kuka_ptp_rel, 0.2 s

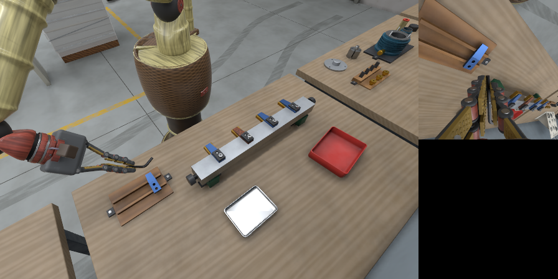R joints 72 45 18 60 31 85 76, 363 -572 1026, 37 52 -77, -44 83 35, 5. Torso joints 274. Base. Camera 720 -649 1501, -37 48 -80, 81 59 -3

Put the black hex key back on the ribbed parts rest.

PTP_REL {A1 0.51, A2 3.65, A3 -2.18, A4 -3.15, A5 -5.04, A6 1.00, A7 16.52}
GRIP(0.0)
